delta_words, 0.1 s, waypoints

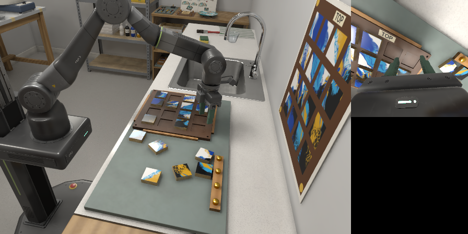R 145 559 802, 0 100 1, 37 1 -93, 57. Base. Camera 642, 3 58 82, 100 -5 0

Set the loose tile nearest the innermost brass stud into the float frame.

R left 10 near 60 tipnear 1 cw 19 B500500500
